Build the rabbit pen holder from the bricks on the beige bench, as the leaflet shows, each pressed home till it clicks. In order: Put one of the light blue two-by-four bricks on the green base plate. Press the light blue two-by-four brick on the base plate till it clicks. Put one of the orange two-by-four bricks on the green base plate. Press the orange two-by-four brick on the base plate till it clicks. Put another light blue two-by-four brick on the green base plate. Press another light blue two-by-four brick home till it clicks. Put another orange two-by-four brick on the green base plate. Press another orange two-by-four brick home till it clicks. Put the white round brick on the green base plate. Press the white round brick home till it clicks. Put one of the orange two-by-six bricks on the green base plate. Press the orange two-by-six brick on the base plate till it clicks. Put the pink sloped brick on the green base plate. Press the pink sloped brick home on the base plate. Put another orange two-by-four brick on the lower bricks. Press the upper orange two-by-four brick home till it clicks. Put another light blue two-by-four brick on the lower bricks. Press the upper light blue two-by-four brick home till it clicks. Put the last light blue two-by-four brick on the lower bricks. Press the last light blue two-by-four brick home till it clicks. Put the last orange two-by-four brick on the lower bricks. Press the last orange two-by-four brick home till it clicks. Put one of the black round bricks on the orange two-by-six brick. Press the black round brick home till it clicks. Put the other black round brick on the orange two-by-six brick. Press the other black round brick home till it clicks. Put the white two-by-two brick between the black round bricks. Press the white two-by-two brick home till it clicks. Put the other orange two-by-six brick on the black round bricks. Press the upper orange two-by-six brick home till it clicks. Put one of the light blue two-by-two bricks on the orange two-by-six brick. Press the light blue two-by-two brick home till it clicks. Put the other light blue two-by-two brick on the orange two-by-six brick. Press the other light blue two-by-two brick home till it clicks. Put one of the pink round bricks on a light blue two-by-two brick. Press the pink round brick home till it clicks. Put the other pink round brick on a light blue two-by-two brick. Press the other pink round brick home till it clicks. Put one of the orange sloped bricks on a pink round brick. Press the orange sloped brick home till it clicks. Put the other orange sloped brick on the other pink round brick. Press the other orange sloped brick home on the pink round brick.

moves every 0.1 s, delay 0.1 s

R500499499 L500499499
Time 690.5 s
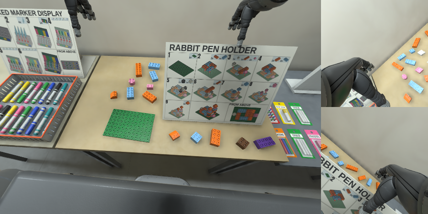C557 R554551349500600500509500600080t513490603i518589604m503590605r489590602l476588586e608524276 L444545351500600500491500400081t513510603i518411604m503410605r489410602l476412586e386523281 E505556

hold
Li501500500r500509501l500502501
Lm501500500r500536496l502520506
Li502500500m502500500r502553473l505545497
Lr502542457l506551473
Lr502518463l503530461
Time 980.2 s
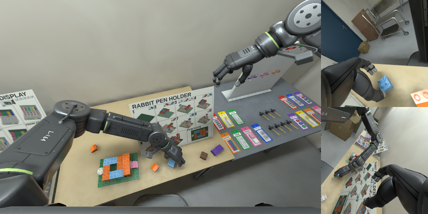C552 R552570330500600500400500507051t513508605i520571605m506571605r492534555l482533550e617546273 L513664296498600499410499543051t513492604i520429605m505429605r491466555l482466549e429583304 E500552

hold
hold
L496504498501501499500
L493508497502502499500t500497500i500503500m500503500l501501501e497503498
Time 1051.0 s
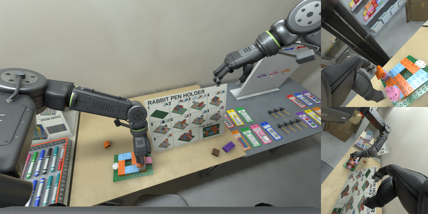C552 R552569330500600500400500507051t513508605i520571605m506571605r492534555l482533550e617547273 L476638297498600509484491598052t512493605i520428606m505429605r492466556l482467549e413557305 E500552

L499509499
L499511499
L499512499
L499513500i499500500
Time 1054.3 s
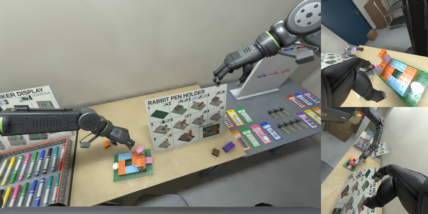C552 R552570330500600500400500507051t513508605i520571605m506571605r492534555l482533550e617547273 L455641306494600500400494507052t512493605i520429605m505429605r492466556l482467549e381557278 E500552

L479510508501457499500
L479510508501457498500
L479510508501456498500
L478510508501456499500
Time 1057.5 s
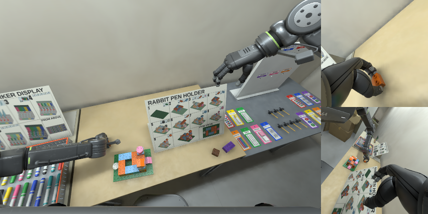C552 R552570330500600500400500507051t513508605i520571605m506571605r492534555l482533550e617547273 L424671321499600500550500413025t512480604i519442605m505442605r492466553l482467548e383585267 E500552

Lt504466485i499520493m499518493r500500498
Lt503471489i499517495m499515495r500500498l500500498
L500494499500503500500t502478493i499513497m499512496r500500498l501499498
L501482499500509499500t502481495i499511498m499510497r500500498
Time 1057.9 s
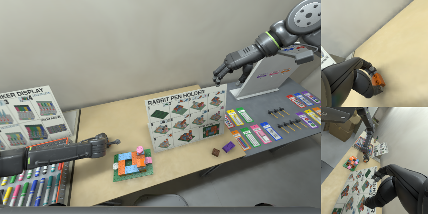C552 R552570330500600500400500507051t513508605i520571605m506571605r492534555l482533550e617547273 L424671321499600500550500413026t512480604i520442605m506442605r492466551l482467546e383585267 E500552

L504473498500518499500t502485496i499509497m499509497r500500498l500499498
L509470496500528499500t501488497i499507498m499507498r500499498
L513473494500535500500t501491499i499505499m499505499
L517475494500539500500t501488497i499506498m499506498
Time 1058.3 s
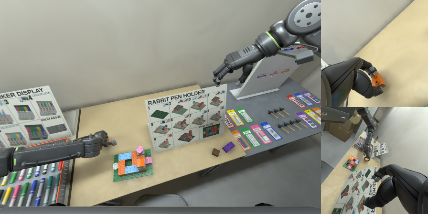C552 R552570330500600500400500507051t513508605i520571605m506571605r492534555l482533550e617547273 L426663320500600500530500405027t512482604i520443605m505442605r492466548l482466543e379579264 E500552

L518478493501541500500t502479494i499510497m500510496r499499499
L519480493501542499500t503472491i499513496m500513495
L519483493500542499500t504468488i498516495m499515494
L520484493500542499500t504467487i498517495m499516494r500499499l500499500e495481501
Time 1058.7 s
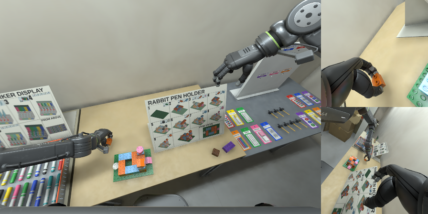C552 R552570330500600500400500507051t513508605i520571605m506571605r492534555l482533550e617547273 L432657319499600500485500401026t512481604i520443605m506443605r491465548l482466543e375573260 E500552

L520485493500542499500i498516495e497480506
L520485493500542499500t503470489m500515494e499479511
L520485493500542499500t503475492i498513496m499513495e503477519
L519486493500542499500t502480494i498510497m499510496e506475525
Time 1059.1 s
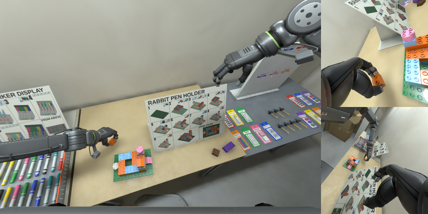C552 R552570330500600500400500507051t513508605i520571605m506571605r492534555l482533550e617547273 L438652316499600500441499419026t512481604i521443605m506442605r491464547l482465543e374566261 E500552

L519486494500542499500t502485496i498508498m499508497e510473531
L518486495501541499500t501488498i499506499m500506498e511478529
L518486496501541500500t501489498m500505498e510491522
L519486494500541499500t501485497i499507498m500507498e508503515
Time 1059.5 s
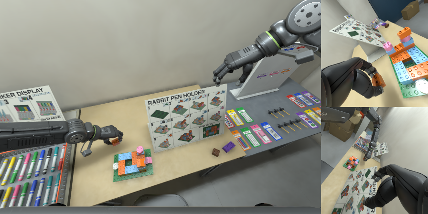C552 R552570330500600500400500507051t513508605i520571605m506571605r492534555l482533550e617547273 L444648314500600500411500455027t513482605i520443606m505443605r491464547l482465543e376558269 E500552

L521486492499542499500t502479494i499510497m499509497e510509516
L522486492499542498500t502476493i499511497m499510496e512509519
L521486493500542498500t502474492i499512497m499511496e515506523
L521486493500542499500t502473491i498513496m500512495e518503527
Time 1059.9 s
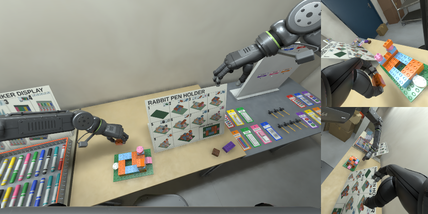C552 R552569330500600500400500507051t513508605i520571605m506571605r492534555l482533550e617547273 L451643312500600500400500501026t512482604i520443605m505443605r491464547l482465543e379559274 E500552

L521486493500542499500e521500530
L521486492500542500500t503475492
L521486492500542500500
L521487492500542500500t502478493i499511497m499510496
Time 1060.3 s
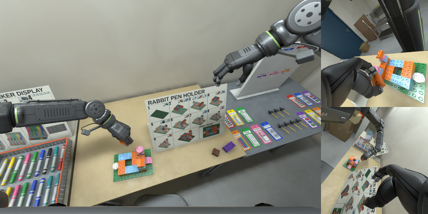C552 R552569330500600500400500507051t513508605i520571605m506571605r492534555l482533550e617547273 L458639310501600500412500547026t512481604i520443605m506443605r491464547l482465543e385560283 E500552

L522487492500542500500t502480495i499510498m499509497
L523487491500541500500t502482495i499509497e537494534
L524489491500541500500m500508497e542491535
L526491490500541501500t501484496i499508497e546492534
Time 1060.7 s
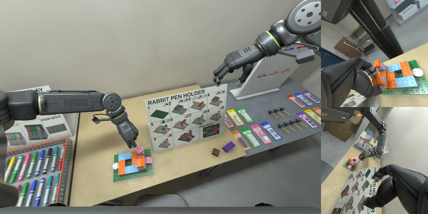C552 R552569330500600500400500507051t513508605i520571605m506571605r492534555l482533550e617547273 L465635307501600500443500582026t512482604i520443605m505443605r491464547l482465543e395560293 E500552

L523498491500536501500t501480495i499510498m500509497e545491530
L516506494500527500500t502473491i499514496m500513495e537497522
L509512496500517500500t503470489i498515495m499514494e526500514
L503511498t503471490i498514496
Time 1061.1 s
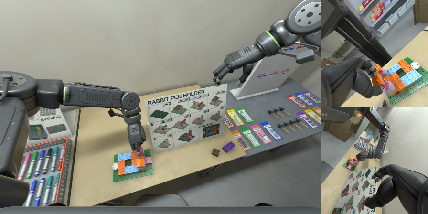C552 R552570330500600500400500507051t513508605i520571605m506571605r492534555l482533550e617547273 L472635305500600500478500598026t512481604i520443605m506443605r491464547l482465543e408557303 E500552

L500507498t503473491i498513496m499513495
Lt503474491m500512495
Lt503477493i499512497m500511496
Lt502479494i499510497m500510496
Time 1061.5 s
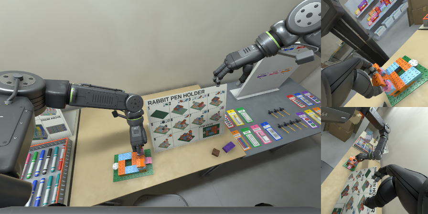C552 R552570330500600500400500507051t513508605i520571605m506571605r492534555l482533550e617547273 L472637305500600500483500599026t512481604i520443605m505443605r491464547l482465543e412558305 E500552

Lt502481495m500509497
Lt501483496i499509498m500508498
L499501499t501484496i499508498
L499507498501499499500
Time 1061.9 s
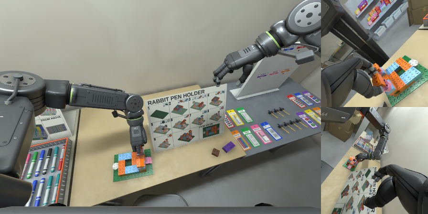C552 R552570330500600500400500507051t513508605i520571605m506571605r492534555l482533550e617547273 L472637305500600500483500599027t512482604i520443605m506442606r491464547l482465543e412558305 E500552

L499514496501498499500t502482496i499509498m499509497
L499517496501498499500t502478494i498511497m499510496
L499515497t503476493i498512497m499511496
L499510498t503477493
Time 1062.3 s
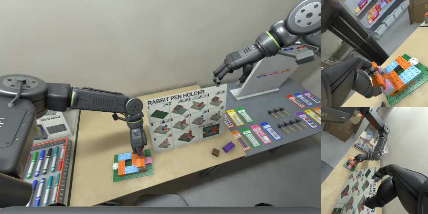C552 R552570330500600500400500507051t513508605i520571605m506571605r492534555l482533550e617547273 L472642304501600500481500598026t512482604i520443605m505442606r491464547l482465543e411560304 E500552

L499506499
L500505499
L500505499t502479494i499511497
hold
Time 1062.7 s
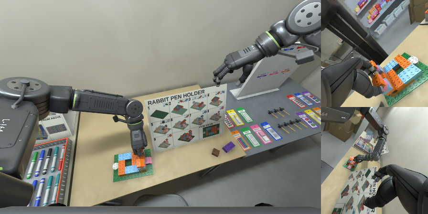C552 R552570330500600500400500507051t513508605i520571605m506571605r492534555l482533550e617547273 L472644304501600501481500598026t512481604i520443606m505442606r491464547l482465543e412562304 E500552

L499502499
Lt502481495i499510497m500509496
hold
Lm500509497
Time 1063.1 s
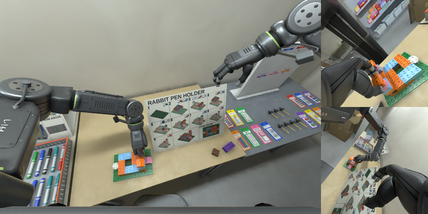C552 R552570330500600500400500507051t513508605i520571605m506571605r492534555l482533550e617547273 L472645304501600501481500598026t512482604i520443606m505442605r491464547l482465543e412562304 E500552

Lt502479494i498511497m500510497
Lt502476493i498512497m499511496
hold
L499502499m499512496
L499504499
L499507499
L499508499
L499508499t503478493m500511496
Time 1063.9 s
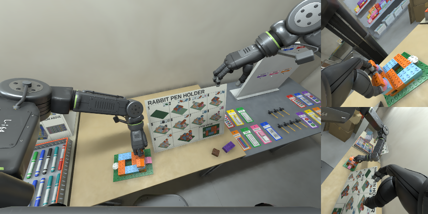C552 R552570330500600500400500507051t513508605i520571605m506571605r492534555l482533550e617547273 L472645304501600501481500598026t512481604i520443606m505442605r491464547l482465543e412563304 E500552

hold
L499503499t501488498i499506499m500505499
L499499500t500499500i500499500m500500501
L499497500t500501500m500499500
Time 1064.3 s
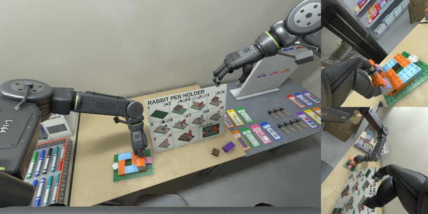C552 R552570330500600500400500507051t513508605i520571605m506571605r492534555l482533550e617547273 L472646305501600501481500598027t512482604i519443606m505443605r491464547l482465543e412563305 E500552

L499497500t500501500i500498500m500498500
L499496499t500502500i500498500m500498500e501497501
L499495498t500502500i500497500m499498500e500495501
L499489498t500503500i500495500m500495500r500502502l500502502e499491501
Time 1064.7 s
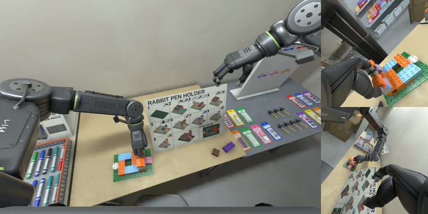C552 R552570330500600500400500507051t513508605i520571605m506571605r492534555l482533550e617547273 L472645304501600501481500598032t512484604i520440606m505440605r491464547l482465543e412563304 E500552

L499480499r500503503l500501502
L500477505502500500500t501503500i500496500m500495500r500501505l500502504
L502481514504501501500t501506500i500493500m500493500r500500504l500500503
L503488521506501502500l500500502
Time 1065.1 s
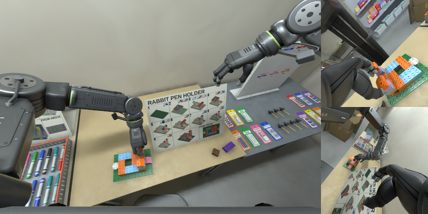C552 R552569330500600500400500507051t513508605i520571605m506571605r492534555l482533550e617547273 L472639305501600502481498598041t512488604i520434606m505434605r491466551l481467546e411559304 E500552

L504495522506502503500r500500502l501500501
L503500517505501502500r500500502l501500501
L501504509l500500501
L500506503r500500502l500500501
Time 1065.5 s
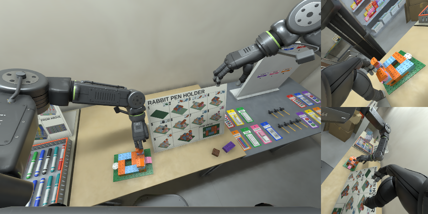C552 R552569330500600500400500507051t513508605i520571605m506571605r492534555l482533550e617547273 L474638312499600508483492598050t513492604i520429606m505429605r492466554l482467548e414557305 E500552

L499508500l500500501
L499509499
L499511499e506505502
L499511499
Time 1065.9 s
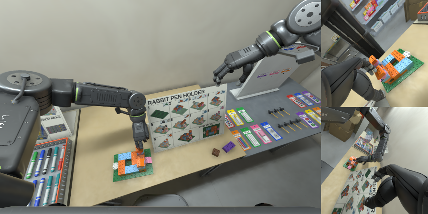C552 R552569330500600500400500507051t513508605i520571605m506571605r492534555l482533550e617547273 L474640313499600508483492598050t513492604i520429606m505429605r492466556l482467549e415558306 E500552

L499510499
L499511499
Li500499500
Li500497500
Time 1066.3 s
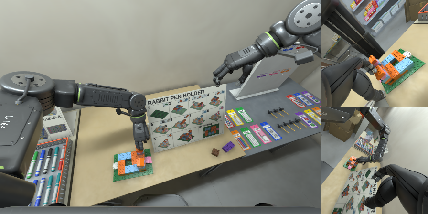C552 R552570330500600500400500507051t513508605i520571605m506571605r492534555l482533550e617547274 L474642313499600507483493598049t513492604i520431605m505429605r492466556l482467549e415559307 E500552

hold
hold
Li500497502
L498508500i500496502
L498505501
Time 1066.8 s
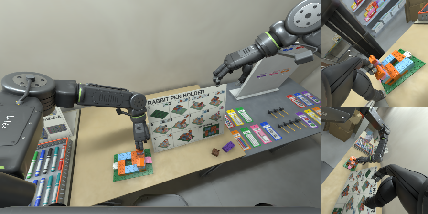C552 R552570330500600500400500507051t513508605i520571605m506571605r492534555l482533550e617547274 L474642313498600506483494598050t513492604i520431604m505429605r492466556l482467549e416560307 E500552

L499502501
L499500501
L499498500i499496501
L499495499
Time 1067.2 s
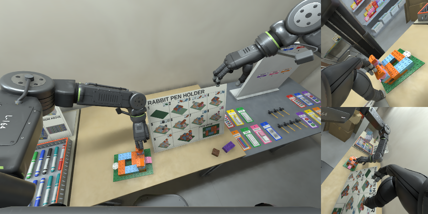C552 R552570330500600500400500507051t513508605i520571605m506571605r492534555l482533550e617547273 L474641313499600507483493598051t513492604i520429606m505429605r492466556l482467549e416559306 E500552

L499492498
L500486498i500500499
L498482498t500504500i501498499m500495500
L493475496500500500500t500510500i501493499m500490500e491484497
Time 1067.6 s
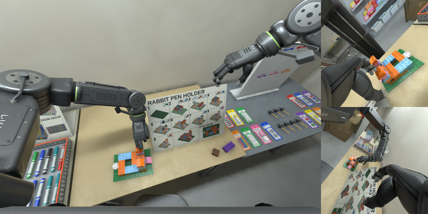C552 R552570330500600500400500507051t513508605i520571605m506571605r492534555l482533550e617547273 L474638313499600508483491598052t513492604i519427606m505429605r492466556l482467549e415558306 E500552

Re499499501 L485469491499500500500t500515500i500487500m500485500e485474494
L472467484498500500500t500514499i500488499m500486500e476469488
L461468477496500499500i500493499e464471479
L453470472495500499500e457477472
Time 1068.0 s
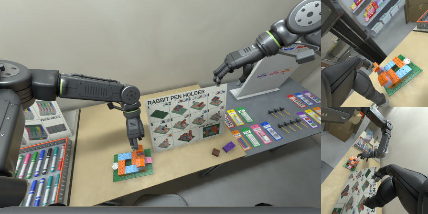C552 R552569330499600500400499507051t513508605i520571605m506571605r492534555l482533550e617546273 L468628310499600508483492598081t513509604i520413605m505412606r492466556l482467549e409550304 E500552

L449473470495500499500e453484465
L450476471495500500500e457488464
L454479472495500500500e462487464
L463483478e473487471
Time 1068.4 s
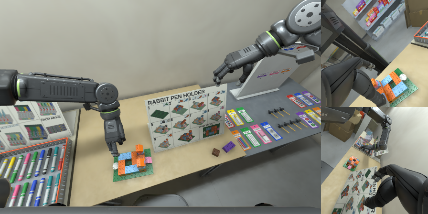C552 R552569330500600500400500507051t513508605i520571605m506571605r492534555l482533550e617546273 L452620301500600503482497598081t513510603i520411604m505410606r492466556l482467549e395543293 E500552

L473488483e483487479
L484493490e492494489
hold
hold
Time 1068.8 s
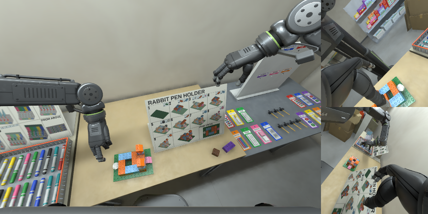C552 R552569330500600500400500507051t513508605i520571605m506571605r492534555l482533550e617546273 L444616296501600501482499598081t513510603i520411604m505410606r492466556l482467549e387539285 E500552

hold
hold
hold
hold
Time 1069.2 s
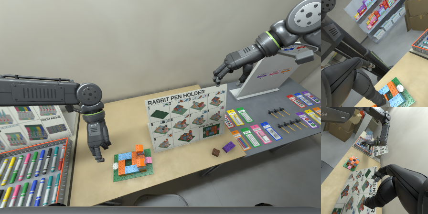C552 R552570330500600500400500507051t513508605i520571605m506571605r492534555l482533550e617546273 L444616296500600500482500598081t513510603i520411604m505410606r492466556l482467549e387539284 E500552

hold
hold
hold
